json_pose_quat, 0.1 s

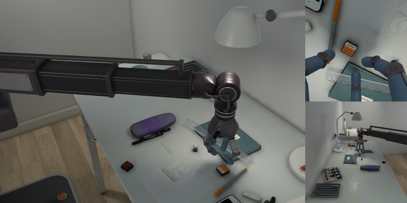R 710 -540 78, 0 0 -100, 0 100 0, 43, tips 0 -49 147, 17 10 147, -17 10 147. Camera 216 -1090 784, 35 74 -57, 89 -46 -5
{"arm": {"position": [0.710, -0.540, 0.078], "rotation": [0.000, 0.000, 1.000, 0.000], "gripper": 0.043, "thumb": [0.000, -0.049, 0.147], "index": [0.017, 0.010, 0.147], "middle": [-0.017, 0.010, 0.147]}}

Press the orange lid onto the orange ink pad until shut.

{"arm": {"position": [0.710, -0.540, 0.064], "gripper": 0.042, "index": [0.017, 0.009, 0.147], "middle": [-0.017, 0.009, 0.147]}}
